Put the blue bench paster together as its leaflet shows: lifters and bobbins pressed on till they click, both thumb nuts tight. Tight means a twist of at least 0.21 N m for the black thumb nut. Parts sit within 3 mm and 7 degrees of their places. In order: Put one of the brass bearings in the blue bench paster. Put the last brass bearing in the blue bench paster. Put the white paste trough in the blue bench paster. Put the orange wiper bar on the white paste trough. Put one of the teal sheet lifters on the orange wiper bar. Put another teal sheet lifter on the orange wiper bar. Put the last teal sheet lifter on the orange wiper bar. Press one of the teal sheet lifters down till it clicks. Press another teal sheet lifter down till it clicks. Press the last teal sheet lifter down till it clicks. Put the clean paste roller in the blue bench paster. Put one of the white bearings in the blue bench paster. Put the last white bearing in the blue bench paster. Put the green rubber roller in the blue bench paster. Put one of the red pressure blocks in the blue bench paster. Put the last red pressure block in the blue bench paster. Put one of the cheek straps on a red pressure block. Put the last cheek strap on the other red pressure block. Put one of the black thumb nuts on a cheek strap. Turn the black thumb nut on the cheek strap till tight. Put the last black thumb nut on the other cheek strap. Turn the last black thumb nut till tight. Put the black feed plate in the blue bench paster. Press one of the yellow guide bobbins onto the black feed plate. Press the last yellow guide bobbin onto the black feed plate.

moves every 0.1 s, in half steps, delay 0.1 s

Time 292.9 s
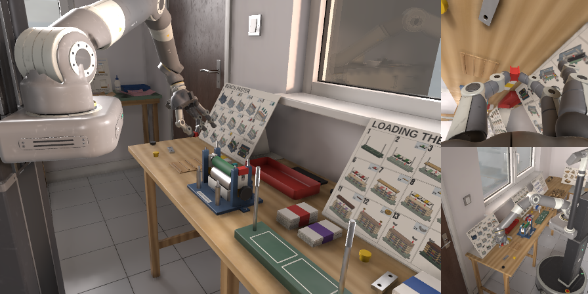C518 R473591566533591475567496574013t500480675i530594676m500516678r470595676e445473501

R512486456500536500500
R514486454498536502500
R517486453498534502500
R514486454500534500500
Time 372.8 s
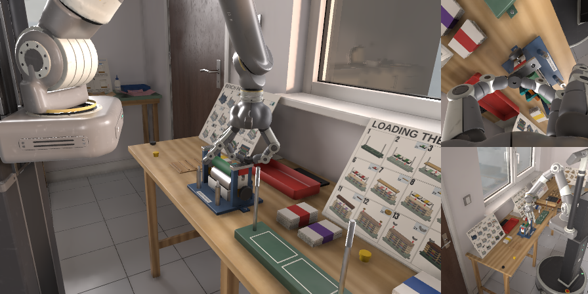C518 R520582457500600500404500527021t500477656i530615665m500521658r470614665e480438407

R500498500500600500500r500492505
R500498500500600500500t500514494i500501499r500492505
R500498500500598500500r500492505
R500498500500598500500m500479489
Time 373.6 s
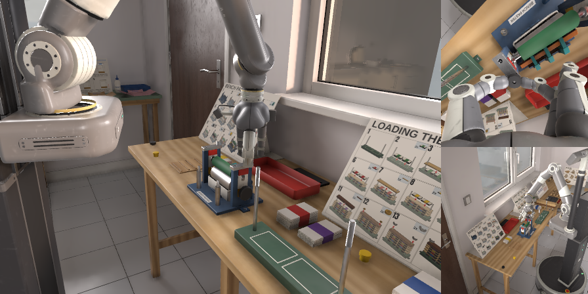C518 R520582457500600500524500597019t500477657i530603674m500520659r470599675e475433421

R499498504500596500500
R499498504500596500500
R499498504500598500500
R499498504500598500500
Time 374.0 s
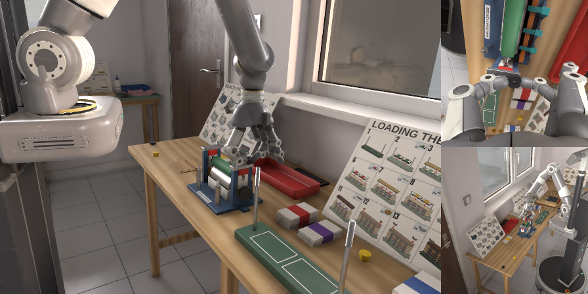C518 R520582457500600500585500553019t500477657i530603674m500520659r470599675e472432426

R499498504500598500500
R501498504500598500500
R501498504500598500500
R501498504498598500500
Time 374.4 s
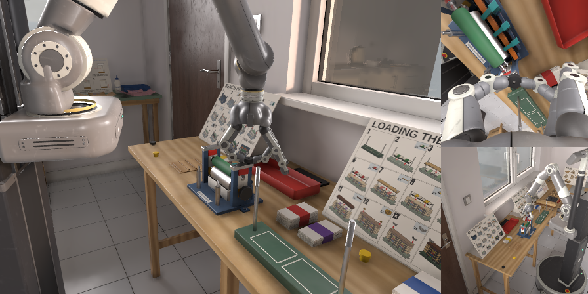C518 R520582457500600501598500479019t500477657i530603674m500520659r470599675e470431433

R501498504498598500500
R501498504500598500500
R503498503500598500500
R503498503500598500500
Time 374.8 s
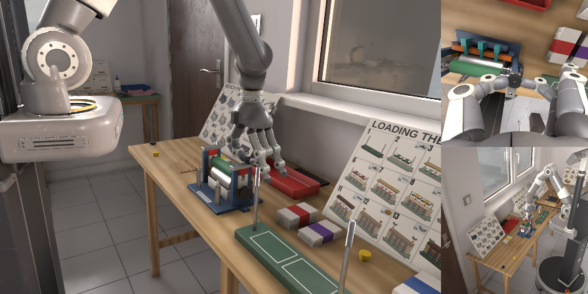C518 R520582457500600500555500417019t500478657i530603674m500520659r470599675e467431440

R503498503500596500500
R503498503500582500500
R503498503498568500500
R502498500498562500500
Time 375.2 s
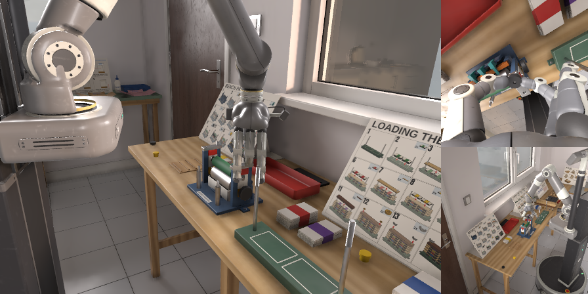C518 R520582457500600501487501401019t500478657i530603674m500521659r470599675e464432447

R502498500500562500500
R502498500500562500500
R502498500500562500500
R502498500500562500500
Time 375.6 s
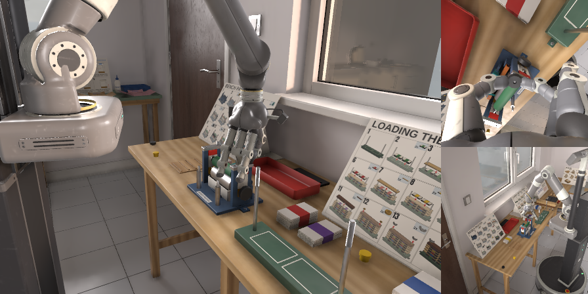C518 R520582457500600500441500419019t500478657i530603674m500521659r470599675e462433453

R502500500500558502500e495506515
R502498500500536502500
R502498500500512500500
hold
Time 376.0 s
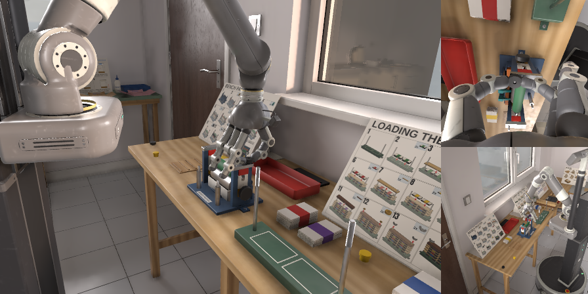C518 R520582457500600500415500448019t500478657i530603674m500521660r470599675e460434456

hold
Rt500506497i500503498m500488495
Rt500500499i500501500m500499500
Rt500498500m500501500
Rt500497500m500502500
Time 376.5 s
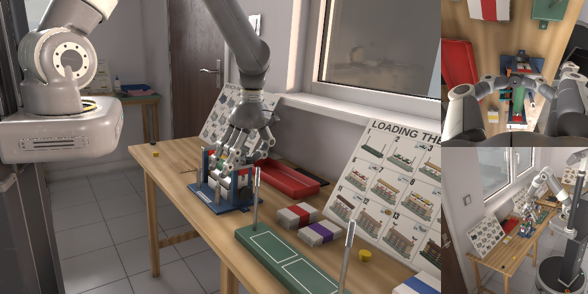C518 R520582457500600500414500448022t500477657i530602674m500522660r470599675e460434456

Rt500496500m500502499
Rt500493500i500506496m500505499r500507496
Rt500494501i500513491m500506500r500514491
Ri500513491m500505500r500515491
